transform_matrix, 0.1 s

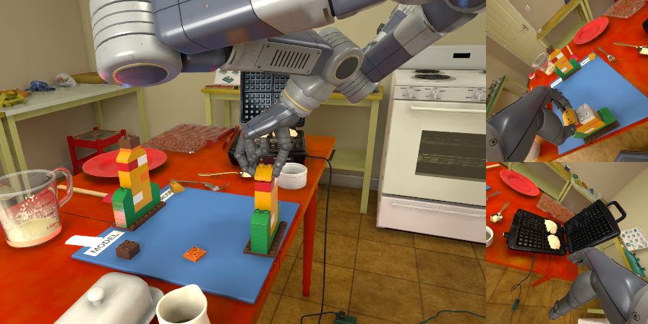R 398 -502 239, 0 0 -100, 100 -1 0, 96, tips 15 -12 123, 21 106 124, 4 106 125, -13 107 122, -28 104 102. L 344 85 168, 0 1 -100, -93 -36 0, 25, tips 14 -26 123, 23 -66 125, 6 -66 124, -10 -42 56, -22 -42 51. Base. Camera -2 584 414, 58 -73 -35, -79 -62 -2
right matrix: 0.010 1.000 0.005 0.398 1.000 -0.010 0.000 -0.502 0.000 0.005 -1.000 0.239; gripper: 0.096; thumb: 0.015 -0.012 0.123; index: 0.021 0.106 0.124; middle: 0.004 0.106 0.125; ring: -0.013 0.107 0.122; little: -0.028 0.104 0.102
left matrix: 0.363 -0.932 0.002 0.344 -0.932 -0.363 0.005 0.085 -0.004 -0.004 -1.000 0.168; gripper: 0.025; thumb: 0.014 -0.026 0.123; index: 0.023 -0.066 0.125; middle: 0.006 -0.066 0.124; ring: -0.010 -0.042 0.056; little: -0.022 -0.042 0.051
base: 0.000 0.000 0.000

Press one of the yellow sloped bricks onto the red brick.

right matrix: 0.009 1.000 0.004 0.398 1.000 -0.009 0.001 -0.502 0.001 0.004 -1.000 0.239
left matrix: 0.362 -0.932 -0.001 0.344 -0.932 -0.362 0.005 0.085 -0.005 -0.001 -1.000 0.159; gripper: 0.010; thumb: 0.020 -0.067 0.104; index: 0.021 -0.044 0.117; middle: 0.005 -0.046 0.116; ring: -0.010 -0.042 0.057; little: -0.021 -0.041 0.052
